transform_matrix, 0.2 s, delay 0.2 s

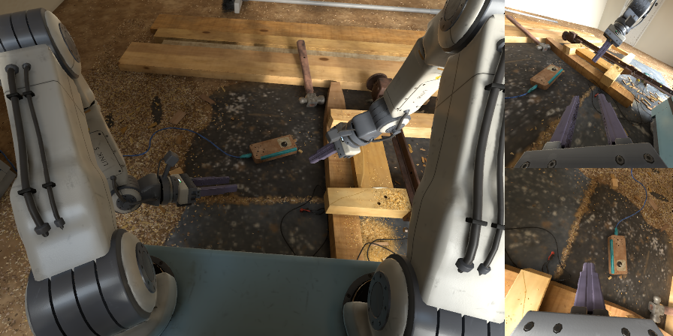R 696 -137 165, 13 48 -87, 92 28 28, 0. L 583 93 186, 40 -83 -39, -73 -54 41, 36. Camera 231 5 778, 56 4 -82, 7 -100 0
right matrix: -0.376 0.918 0.125 0.696 0.835 0.277 0.476 -0.137 0.402 0.284 -0.871 0.165; gripper: 0.000
left matrix: 0.557 -0.730 0.396 0.583 -0.123 -0.544 -0.830 0.093 0.821 0.414 -0.392 0.186; gripper: 0.036

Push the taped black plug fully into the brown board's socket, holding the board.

right matrix: 0.077 0.944 0.321 0.766 0.766 -0.262 0.587 -0.094 0.639 0.200 -0.743 0.125
left matrix: 0.361 -0.914 0.184 0.601 -0.479 -0.351 -0.805 -0.017 0.800 0.202 -0.565 0.119
